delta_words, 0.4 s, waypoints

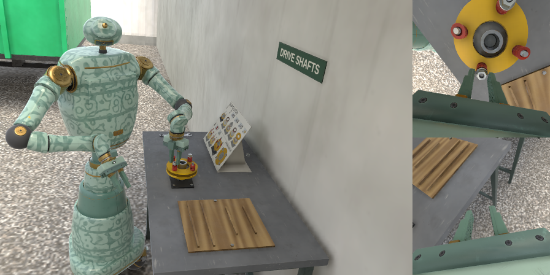R -265 779 1192, 58 71 -40, -57 0 -82, 33. L -75 755 1408, 0 100 0, 87 0 -49, 26. Base. Camera 890, 4 40 91, 100 -10 0

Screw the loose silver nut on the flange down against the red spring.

R right 0 L right 1 near 1 ccw 54 B500500500
